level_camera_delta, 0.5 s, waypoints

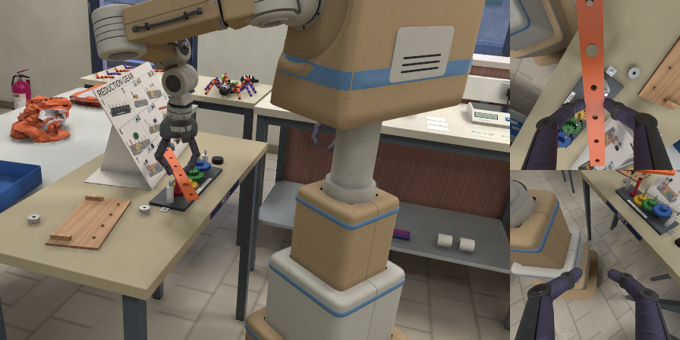R 230 463 1312, -47 77 -43, -67 1 74, 38, tips 0 -27 146, 0 27 146. L -163 496 1141, -3 100 8, -92 0 -39, 22, tips 0 19 145, 0 -20 145. Base. Camera 594, 3 39 92, 100 -7 0

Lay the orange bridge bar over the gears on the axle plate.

R500500500500500500501t500500500i500500500 L516499572497552499486t500481491i500529486 B500500500
